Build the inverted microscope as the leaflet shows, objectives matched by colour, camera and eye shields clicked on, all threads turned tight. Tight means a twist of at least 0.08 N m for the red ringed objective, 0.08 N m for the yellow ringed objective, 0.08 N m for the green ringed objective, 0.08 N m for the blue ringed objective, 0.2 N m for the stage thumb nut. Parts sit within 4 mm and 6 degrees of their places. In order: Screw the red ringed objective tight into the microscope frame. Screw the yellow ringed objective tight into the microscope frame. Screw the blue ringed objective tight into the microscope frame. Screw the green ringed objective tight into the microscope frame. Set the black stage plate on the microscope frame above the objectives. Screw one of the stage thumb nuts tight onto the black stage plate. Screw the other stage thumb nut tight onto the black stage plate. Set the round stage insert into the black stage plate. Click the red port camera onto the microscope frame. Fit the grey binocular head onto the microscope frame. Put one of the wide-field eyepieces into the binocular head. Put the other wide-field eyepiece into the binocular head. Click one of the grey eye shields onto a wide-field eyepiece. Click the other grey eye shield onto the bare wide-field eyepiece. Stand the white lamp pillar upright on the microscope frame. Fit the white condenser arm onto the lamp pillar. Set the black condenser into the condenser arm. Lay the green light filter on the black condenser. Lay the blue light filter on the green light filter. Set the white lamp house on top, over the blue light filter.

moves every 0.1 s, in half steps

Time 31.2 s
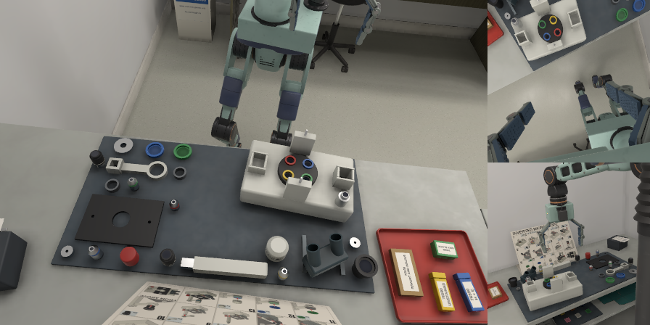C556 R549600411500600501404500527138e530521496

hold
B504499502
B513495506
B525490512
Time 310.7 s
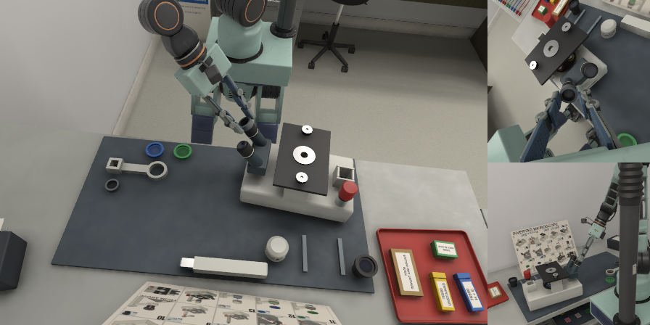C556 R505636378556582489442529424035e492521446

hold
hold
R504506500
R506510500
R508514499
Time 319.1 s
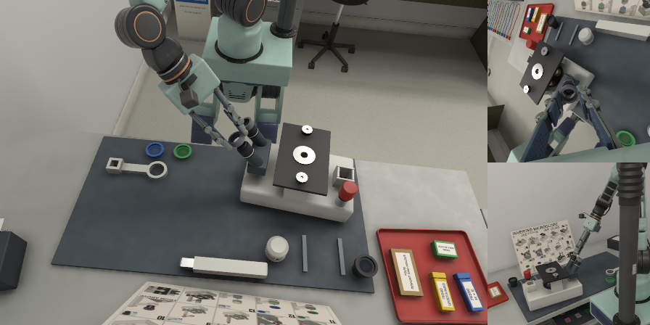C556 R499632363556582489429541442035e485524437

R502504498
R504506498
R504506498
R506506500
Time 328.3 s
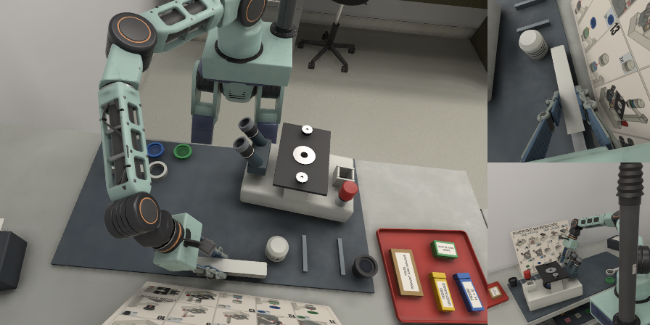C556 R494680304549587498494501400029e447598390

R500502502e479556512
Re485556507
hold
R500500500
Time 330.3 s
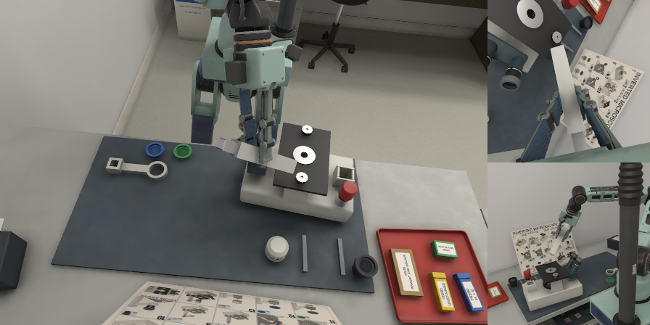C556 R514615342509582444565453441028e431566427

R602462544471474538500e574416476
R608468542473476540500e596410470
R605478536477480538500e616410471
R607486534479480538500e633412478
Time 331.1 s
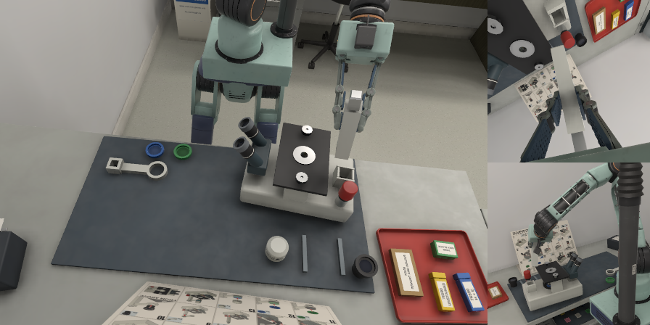C556 R558611356487559420595486474028e486530421

R561526515491492519500e602486502
R555534514493492517500e586512469
R547552508493494517500e578532440
R533564505495494514500e573544434
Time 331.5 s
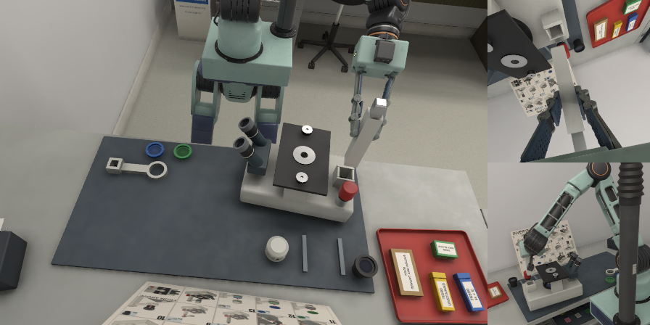C556 R568618358483552416597496478028e508532415

R519558507497496510500
R504538504
R500518502
hold
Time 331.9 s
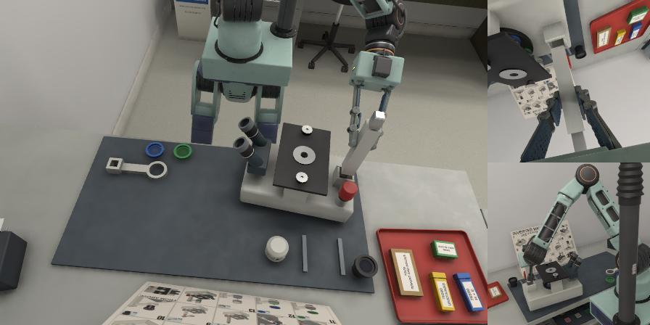C556 R570628359482550415598500480028e515537407

hold
hold
hold
R502502502500498502500
R502506502
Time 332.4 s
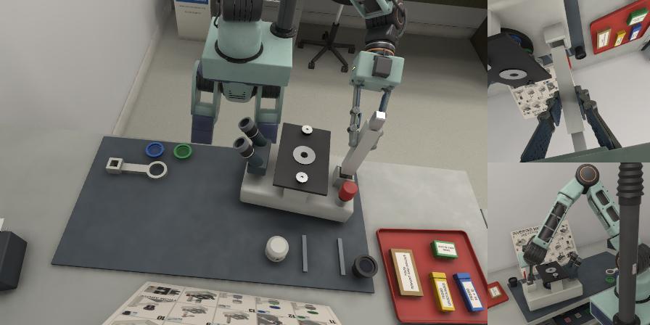C556 R571628359483551415598501481028e515537407

R502508500500500502500
R502508500
R502510502
R500510502
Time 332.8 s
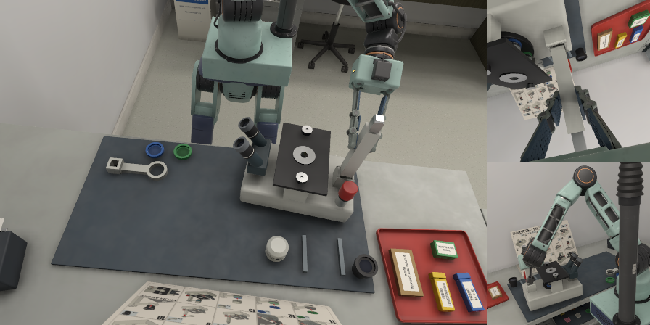C556 R571631359482551416598502480028e517539406

R500510500
R500510500
R500510500
R500508502
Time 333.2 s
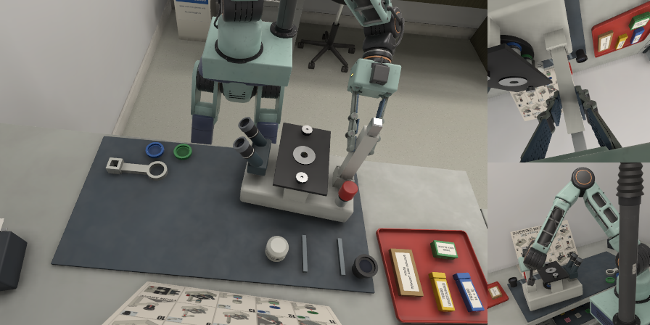C556 R571633359482550415598502480029e518540404

R500510502
R500510502
R500510500
R500508500
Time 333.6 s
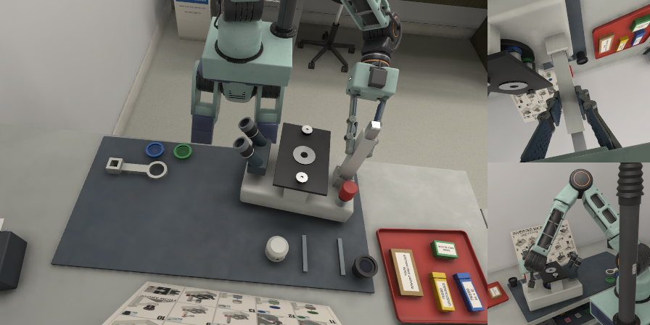C556 R571635359482550415598502480028e519542403

R500508502
R500510502
R500510502
R500510500e499510490
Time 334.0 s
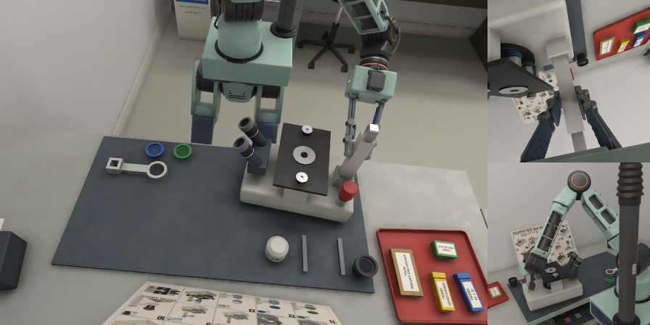C556 R571638359482550415598502481028e521543402

R498510500
R498510500
R500508502
R500510502
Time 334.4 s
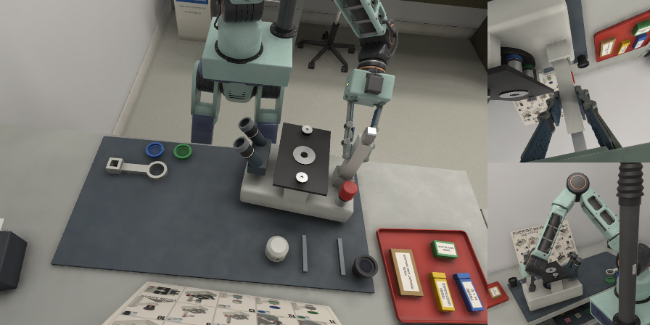C556 R571640359482550415598501480028e521545400

R500510502
R500508500
hold
R500498500
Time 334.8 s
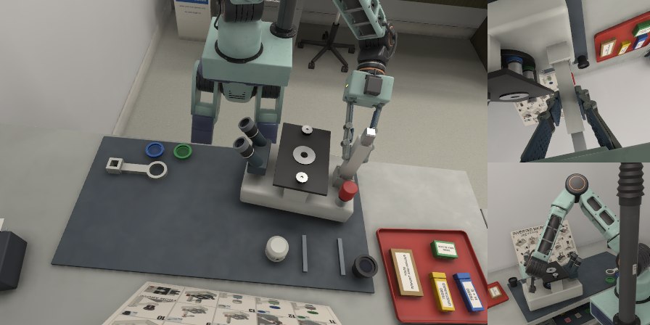C556 R571641359482550415598501480028e522546399

hold
hold
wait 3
R500500500500500500517
hold
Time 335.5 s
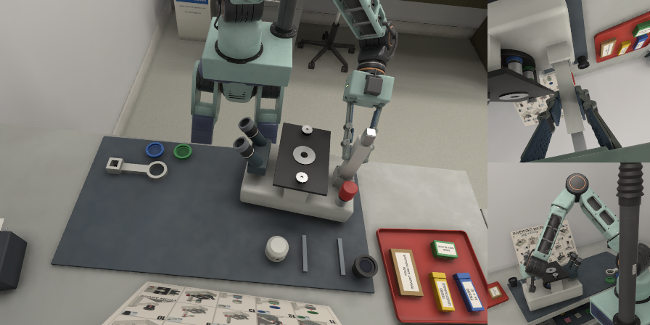C556 R571641359482550415598501480030e522545400

hold
hold
hold
hold
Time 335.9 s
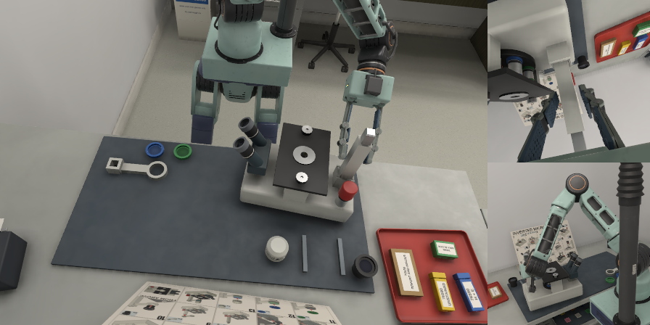C556 R571641359482550415598501480046e522545400

hold
hold
hold
hold
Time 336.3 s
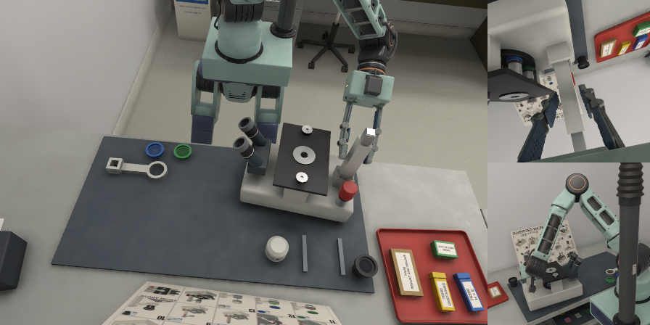C556 R571641359482550415598501480046e522545400

hold
hold
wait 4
R504490520
R507476542
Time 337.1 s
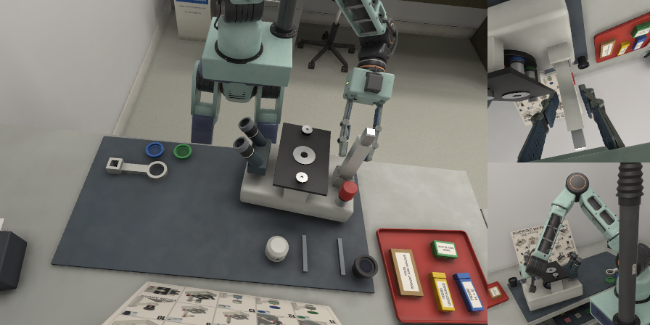C556 R571640360482550415598501480046e522545400

R506464556502504494500
R499458558501510486500e489468535
R474448552502518474500e456454548
R449442542503526462500e421438570
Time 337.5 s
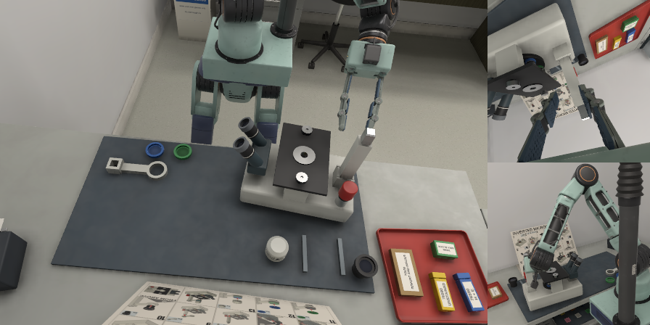C556 R569629373483554418595487472046e518537409

R434446531503530458500e408440581
R435460519503530460500e406460561
R439470511503528462500e400496508
R430472505503532460500e385526467
